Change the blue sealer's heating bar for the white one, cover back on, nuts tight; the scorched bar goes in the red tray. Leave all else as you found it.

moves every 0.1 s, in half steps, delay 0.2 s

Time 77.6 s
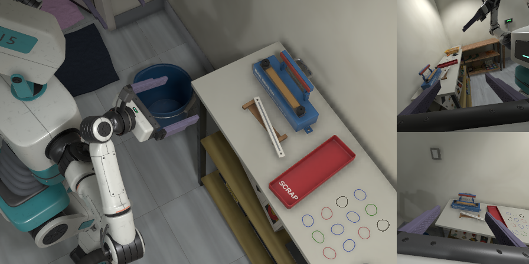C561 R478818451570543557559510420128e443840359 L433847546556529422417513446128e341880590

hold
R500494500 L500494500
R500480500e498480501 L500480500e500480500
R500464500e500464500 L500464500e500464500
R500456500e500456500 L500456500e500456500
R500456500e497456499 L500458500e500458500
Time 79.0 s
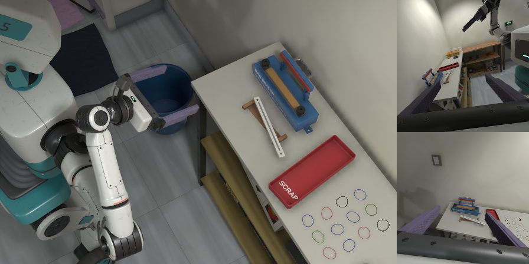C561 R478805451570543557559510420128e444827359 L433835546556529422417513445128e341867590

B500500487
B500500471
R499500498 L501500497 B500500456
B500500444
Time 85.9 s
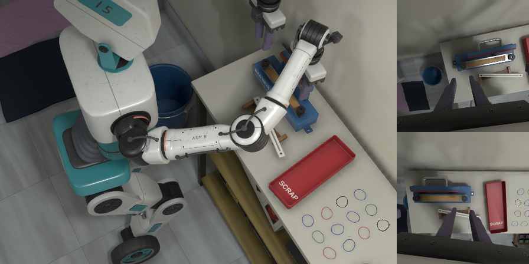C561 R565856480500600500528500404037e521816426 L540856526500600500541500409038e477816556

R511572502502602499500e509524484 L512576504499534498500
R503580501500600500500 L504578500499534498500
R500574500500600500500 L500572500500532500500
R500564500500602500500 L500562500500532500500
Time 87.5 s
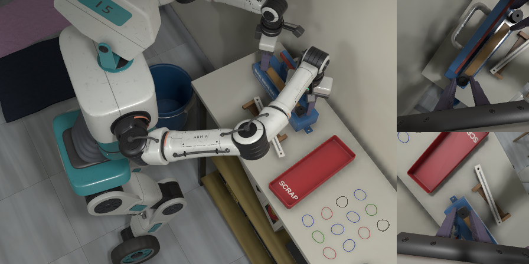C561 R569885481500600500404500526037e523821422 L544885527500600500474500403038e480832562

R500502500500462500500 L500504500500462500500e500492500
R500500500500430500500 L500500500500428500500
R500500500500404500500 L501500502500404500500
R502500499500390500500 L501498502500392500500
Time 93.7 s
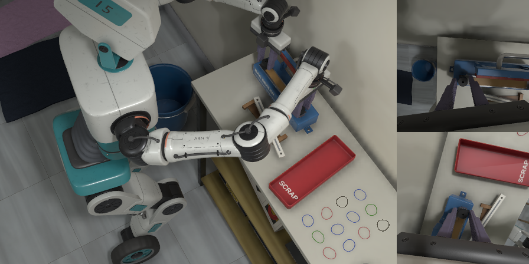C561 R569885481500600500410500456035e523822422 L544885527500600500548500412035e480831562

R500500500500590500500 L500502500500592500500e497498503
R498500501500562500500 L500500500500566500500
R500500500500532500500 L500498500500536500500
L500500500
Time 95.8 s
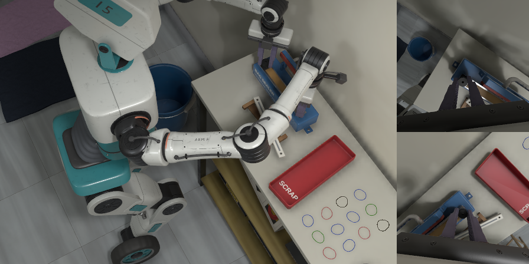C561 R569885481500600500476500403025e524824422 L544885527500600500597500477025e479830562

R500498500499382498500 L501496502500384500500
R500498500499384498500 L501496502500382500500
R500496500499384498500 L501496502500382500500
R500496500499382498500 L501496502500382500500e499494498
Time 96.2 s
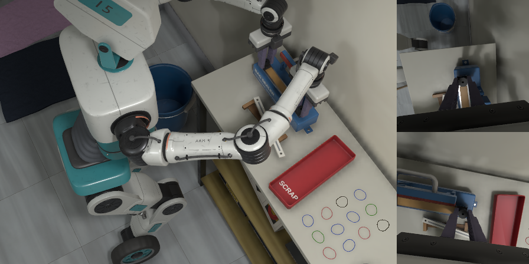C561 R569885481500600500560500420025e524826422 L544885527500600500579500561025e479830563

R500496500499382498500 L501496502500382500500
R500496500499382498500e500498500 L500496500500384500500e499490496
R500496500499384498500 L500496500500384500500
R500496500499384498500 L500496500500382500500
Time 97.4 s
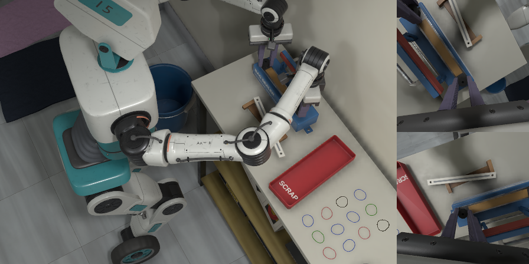C561 R569885481500600500473500596025e525830422 L544885527500600500404500472025e479827562

R500494500500440500500 L500494500500432500500
R500494500500468500500 L500494500500464500500
hold
hold
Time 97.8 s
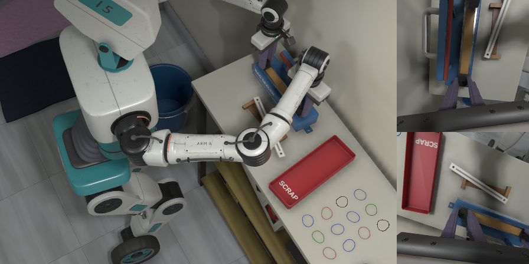C561 R569885481500600500432500574025e525830422 L544885527500600500429500429025e479827562

R500494500500502500510 L500494500500500500510
R500494500500508500500 L500494500500506500500
R500494500500536500500 L500494500500536500500
R500494500500568500500 L500494500500568500500e499498498
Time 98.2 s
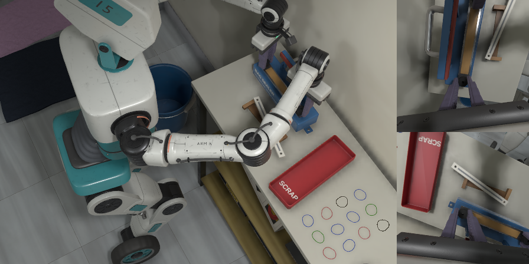C561 R569885481500600500432500573025e525830422 L544885527500600500430500429025e479827562

R500498500500594500500e499490503 L500494500500596500500
R500502500500610500500 L500494500500612500500
R498502501500618500500 L500494500500616500500
R497502499500618500500 L500496500500618500500e500500500
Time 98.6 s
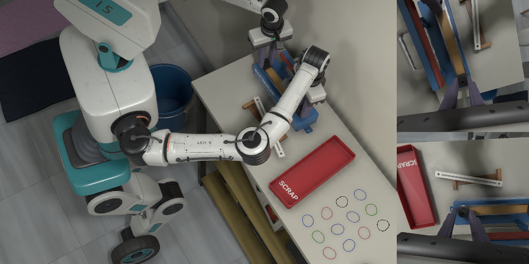C561 R570884481500600500491500600035e525829422 L544885527500600500401500487031e479827562

R500502500500618500500 L500502500500618500500
R500502500502618499500 L500502500500618500500
R500500500502618499500 L498502501501618502500
R499500498500618500500e497490499 L498502501501618502500e500500496
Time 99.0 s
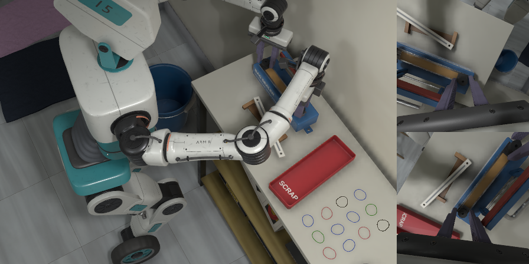C561 R569884481500600500572500569035e525828422 L545884527501600500427501569035e479828563

R500500500500618500500 L500502500500618500500
R501500502502618499500 L500500500500618500500
R500500500502618499500 L500500500500618500500
R499500498500616500500 L501500497500618500500e499500498
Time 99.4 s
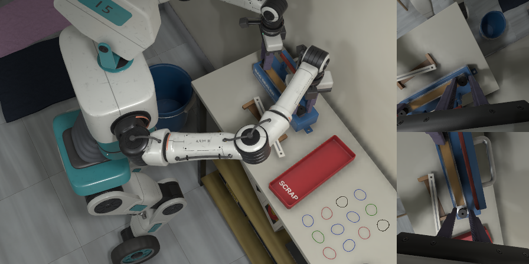C561 R569884481500600500599500487035e524827422 L544884527500600500508500600035e479829562

R498500501500616500500 L500500500500618500500
R499500503502618499500 L500500500500618500500
R500500500502618499500e497488499 L500502500500618500500
R502500499500618500500 L500500500500618500500e498498501
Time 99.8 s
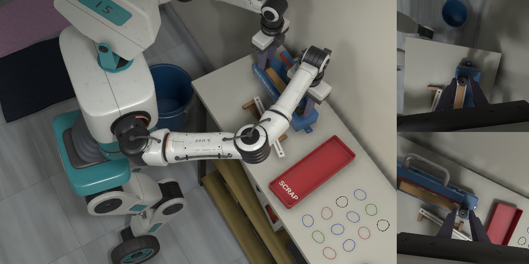C561 R569885481500600500562500422035e524826422 L544884527500600500576500565035e479830562

R500500500500618500500 L500500500501616497500
R500500500500618500500 L500500500499616498500
R500500500500618500500 L500500500500618500500
R500500500500618500500 L501500502500618500500e501496497
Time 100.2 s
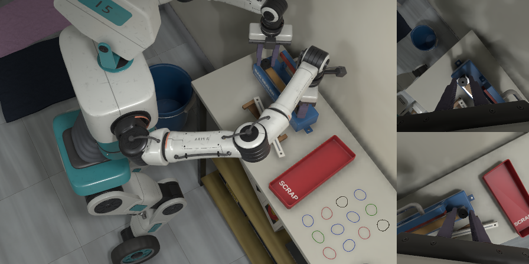C561 R569885481500600500478500402035e524824422 L544885527500600500598500483035e479830562

R500500500502618499500 L500500500500618500500
R500500500502616499500 L500500500500618500500
R500500500500616500500 L500500500500618500500
R500500500500614500500e496486506 L500500500500614500500e499500503
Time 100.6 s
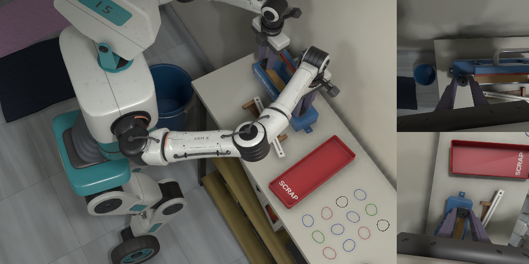C561 R569885481500600500410500456035e523823422 L544885527500600500548500412035e479830562

R500500500500590500500 L500500500499594498500
R498500501501562502500 L500500500499566498500
R500500500501532502500 L500500500500536500500
R500502500500510500500
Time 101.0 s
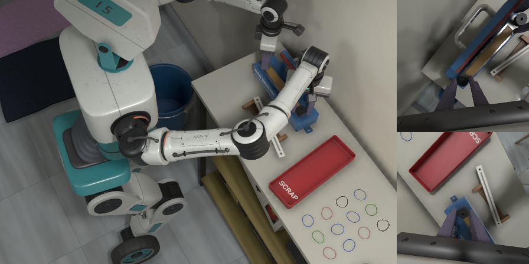C561 R569885481500600500405500533035e522820423 L544885527500600500470500405035e479831563

hold
hold
R500500500500498500465 L500502500500498500466
R499500498500492500500 L500502500500492500500
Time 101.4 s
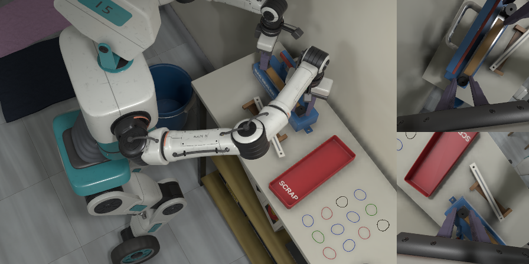C561 R569885481500600500407500537035e523820423 L544885527500600500464500407035e480831562

R499498498500460500500 L500502500500460500500
R500498500500426500500 L500500500500426500500
R501500502500402500500 L501500502500402500500e500492500
R501500502500388500500 L501498502500388500500
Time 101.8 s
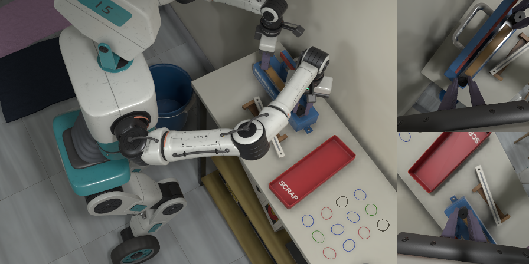C561 R569885481500600500400500508024e523821422 L544885527500600500493500400026e480832563

R500498500500384500500 L501498502500384500500
R500498500500384500500 L501498502500382500500
R500498500500382500500 L501498502500382500500e498494501
R500498500500382500500 L501498502500382500500
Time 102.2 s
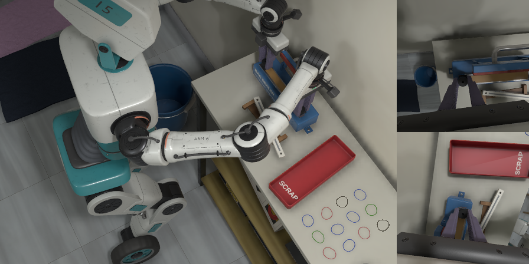C561 R569885481500600500429500430024e523823422 L544885527500600500571500430026e479831563

R500498500500384500500 L501498502500382500500
R500498500499384498500 L501498502500384500500e499494498
R500498500499382498500 L501498502500384500500
R500498500499382498500 L501498502500382500500
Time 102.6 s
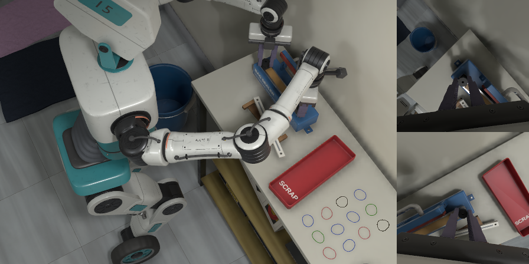C561 R569885481500600500498500400024e524825422 L544885527500600500600500500026e479831563

R500496500499384498500e500498500 L501496502500382500500
R500496500500384500500 L501496502500382500500
R500496500500382500500 L501496502500382500500e497490499
R500496500500382500500 L501496502500384500500
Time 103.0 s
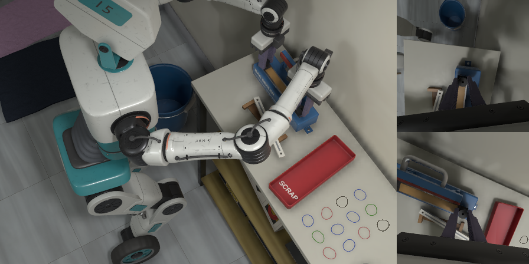C561 R569885481500600500576500435024e524826422 L544885527500600500564500577026e479830562

R500496500500384500500 L500496500500384500500
R500496500499384498500 L500496500500382500500
R500496500500382500500 L500496500500382500500e497492499
R500496500500382500500 L500496500500382500500
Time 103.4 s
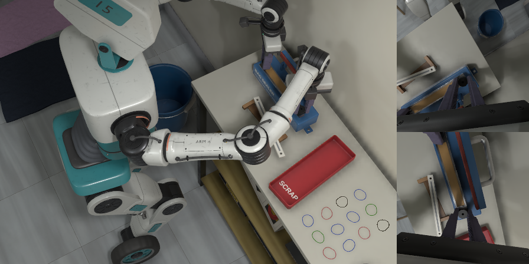C561 R569885481500600500596500528024e524828422 L544885527500600500470500595026e479829562

R500494500499384498500 L500494500500382500500
R500494500500384500500 L500494500499384498500
R500494500500382500500 L500494500499384498500e499490503
R500494500499382498500 L500494500500384500500
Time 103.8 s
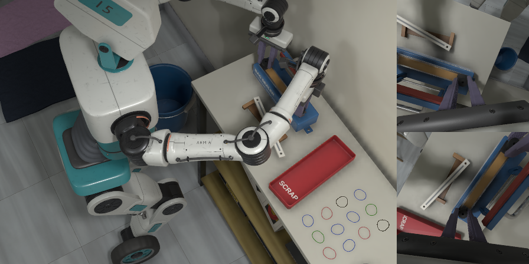C561 R569885481500600500549500587024e525829422 L544885527500600500412500547026e479829562

R500494500500384500500 L500494500500382500500
R500494500500388500500 L500494500500386500500e497490499
R500494500500410500500 L500494500500408500500
R500494500500438500500 L500494500500434500500
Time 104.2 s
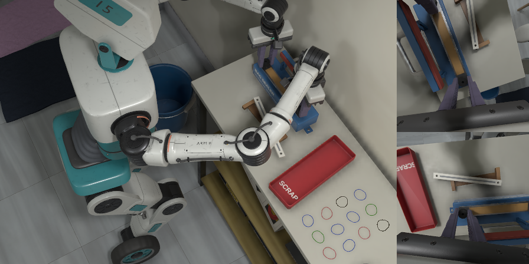C561 R569885481500600500454500589024e525830422 L544885527500600500412500453026e479827562

R501494502500468500500 L500494500500464500500
hold
hold
R500494500499502498511 L500494500500502500510
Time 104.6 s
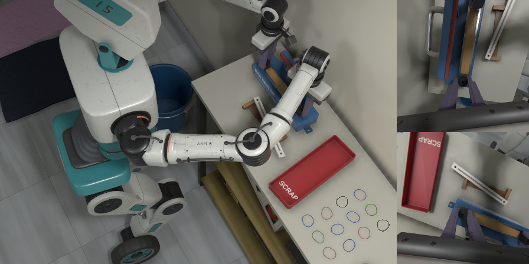C561 R569885481499600500431500572024e525831422 L544885527500600500431500427026e479827562

R500494500499508498500 L500494500500508500509
R500494500500536500500 L500494500500536500500
R501494502500568500500e496486501 L500494500500568500500
R500502500500594500500 L499500498500596500500
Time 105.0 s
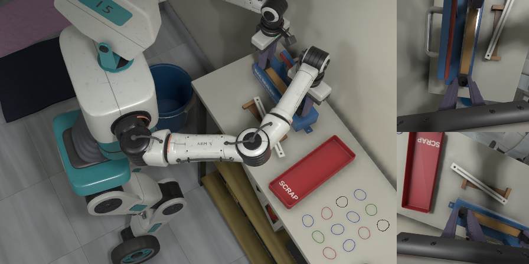C561 R569884481500600500440500580035e525830422 L545884527500600500424500436035e479827562

R500502500500610500500 L500504500500612500500e502502499
R499502498500616500500 L499502503500616500500
R499502498500618500500 L500500500500618500500
R500502500500618500500 L500502500500618500500
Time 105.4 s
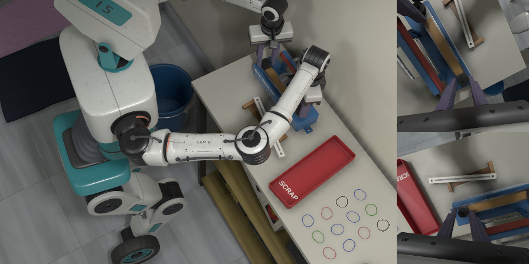C561 R569884481500600500513500599035e525828422 L544884527500600500400500509035e479827562

R500500500500618500500 L500500500500618500500e500500500
R498500501500618500500 L498500501500618500500
R498500501502618499500 L500500500502618499500
R500500500502618499500 L500500500502618499500
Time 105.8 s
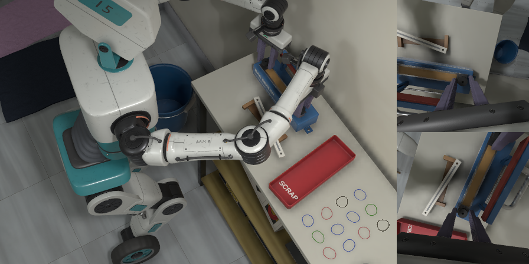C561 R569884481500600499586500552035e525827422 L544884527500600500445500583035e479828562

R502500499500618500500 L499500498500618500500e500502500
R500500500500618500500 L500500500500618500500
R500500500500618500500 L501500502500618500500
R500500500502618499500e497488499 L500500500500618500500e500498500
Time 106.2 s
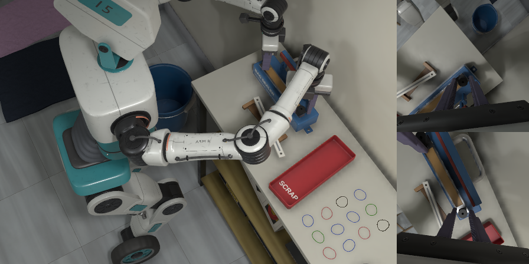C561 R569884481500600500597500476035e524827422 L544884527500600500519500598035e479829562

R500502500502616499500 L500500500500618500500
R500500500500616500500 L500500500500618500500
R500500500500618500500 L500502500500616500500
R500500500500618500500 L500500500500616500500e498498501
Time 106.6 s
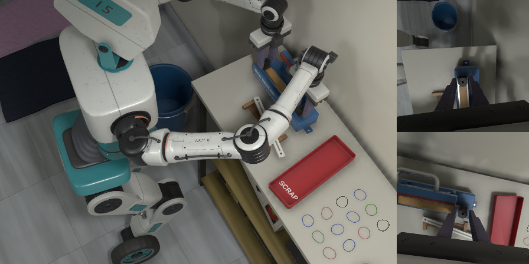C561 R569884481500600500533500406035e524825422 L544884527500600500593500537035e479830562

R500500500500618500500 L500500500502618499500
R500500500500618500500 L500500500499618498500
R500500500500618500500 L500500500500618500500
R500500500500618500500e496486500 L501500502500618500500e499498498
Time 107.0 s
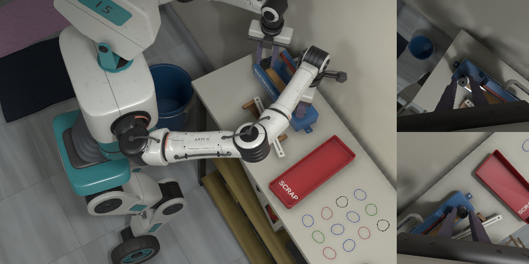C561 R569884481500600500447500415035e524824422 L544884527500600500587500451035e479831562

R500500500500618500500 L501500497500618500500
R498500501500618500500 L500500500500618500500
R500502500500614500500 L500502500500614500500
R500502500500590500500 L500500500500594500500e497498503
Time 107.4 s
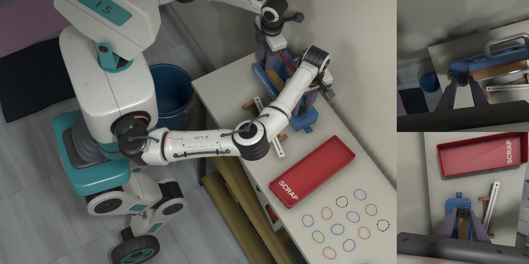C561 R569884481500600500401500488035e523821422 L544884527500600500517500401035e480831562

R500500500500560500500 L500500500500568500500
R500498500500532500500 L500500500500536500500
hold
hold
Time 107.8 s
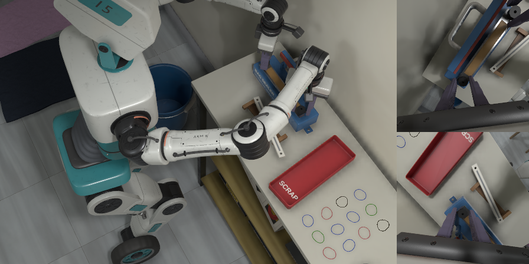C561 R569885481500600500406500535035e523821423 L544885527500600500466500406035e480831562

hold
R500502500500498500465 L500500500500498500465
R500502500500492500500 L500500500500492500500
R500500500500460500500 L500500500500460500500
R500500500500426500500 L500498500500426500500
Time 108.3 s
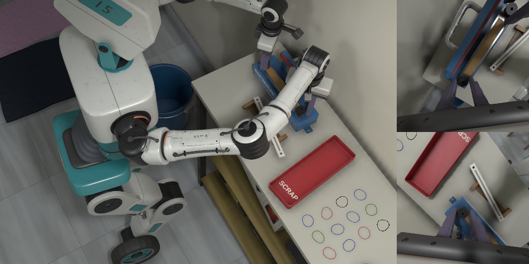C561 R569885481500600500407500536035e523821423 L544885527500600500465500406035e480831562

R500500500500402500500 L500498500500402500500
R500500500500388500500 L501498502500390500500e498492501
R500500500500384500500 L501498502500384500500
R500498500500384500500 L501498502500382500500
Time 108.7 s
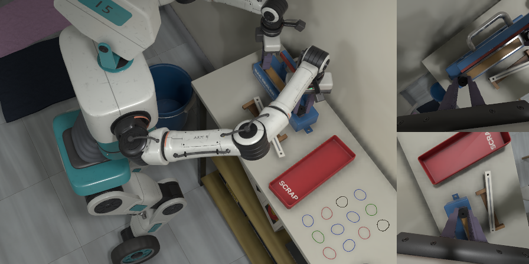C561 R569885481500600500402500478025e523822422 L544885527500600500523500403026e480831562

R502498499500382500500 L501498502500382500500
R502498499500382500500e500502500 L501498502500382500500e499494503
R502498499500384500500 L501498502500382500500
R502498499500384500500 L501498502500382500500
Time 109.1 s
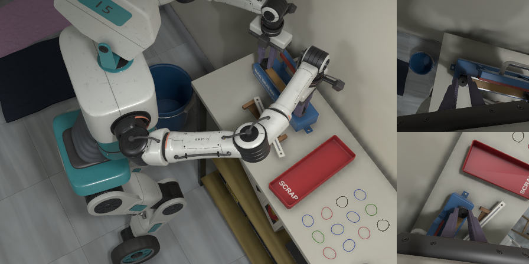C561 R569885481500600500456500410025e524824422 L544885527500600500590500457026e479830562

R502498499500382500500 L501498502500384500500e500494500
R503498501500382500500 L501496502500384500500
R503498501500384500500 L501496502500382500500
R503496501500384500500 L501496502500382500500
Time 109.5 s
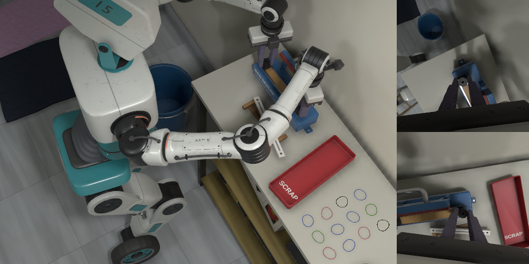C561 R569885481500600500541500409025e524826422 L544885527500600500591500542026e479830563

R501496502499382498500 L501496502500382500500e499490498
R501496502499382498500 L500496500500384500500
R501496502500384500500 L500496500500384500500
R501496502500384500500 L500496500500382500500
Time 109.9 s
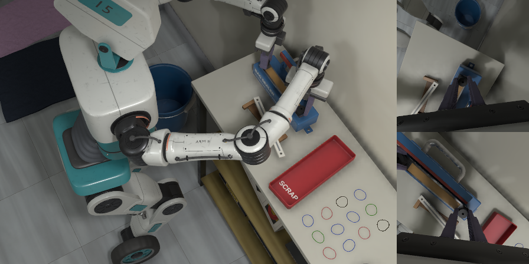C561 R569885481500600500597500474025e524827422 L544884527500600500524500597026e479829563

R501496502499382498500e501496502 L500496500500382500500e499492496
R501496502499382498500 L500496500500384500500
R501496502500382500500 L500494500500384500500
R501494502500382500500 L500494500500382500500e499490496
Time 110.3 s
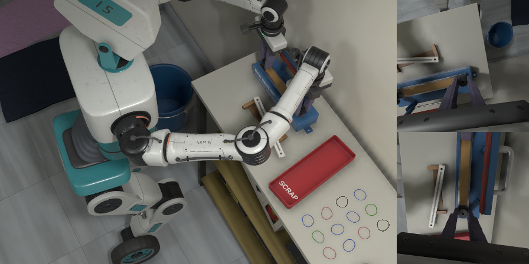C561 R569884481500600500581500558025e525828422 L544884527500600500441500580026e479828562

R499494503499384498500 L500494500500382500500
R498494501499384498500 L500494500500384500500
R498494501500382500500 L500494500500384500500
R500494500500386500500 L500494500500386500500e499492496
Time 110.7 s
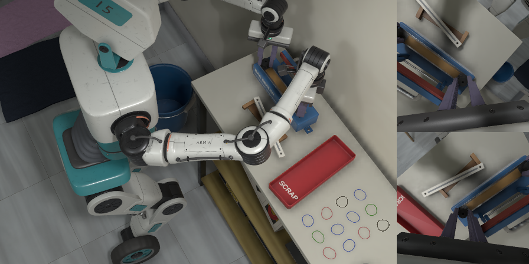C561 R569884481500600500507500600025e525829422 L544884527500600500400500505026e479828562

R500494500500410500500 L500494500500406500500
R500494500500440500500 L500494500500434500500
R500494500500470500500 L500494500499464498500
R500494500500490500500
